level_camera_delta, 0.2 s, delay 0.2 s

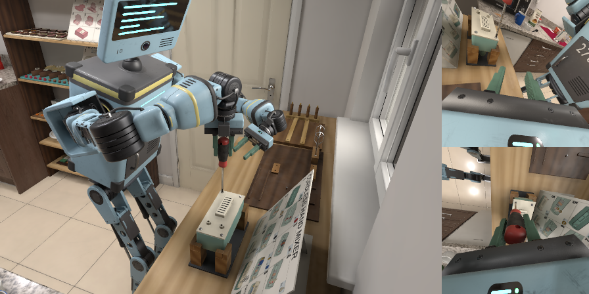R 15 468 781, 0 100 2, 100 0 1, 33. L 87 577 960, -71 36 -61, -70 -24 67, 42. Base. Camera 760, 1 50 87, 100 -2 0

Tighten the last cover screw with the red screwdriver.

R503501501501608500467 L500500500500500500500 B500500500
